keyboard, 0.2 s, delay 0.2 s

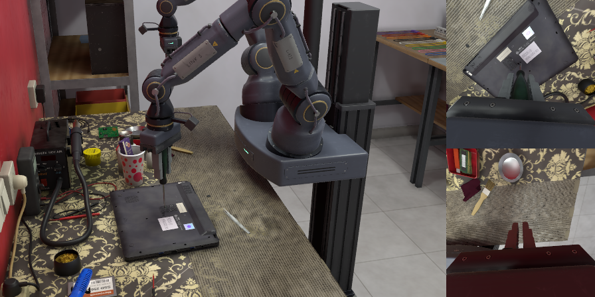R -186 514 1836, 0 100 0, -24 0 97, 8. L -147 597 1194, 0 100 0, -48 0 -88, 26. Base. Camera 747, 0 41 91, 100 -1 0

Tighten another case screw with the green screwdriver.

L> a1 f6 w1 e3 x26
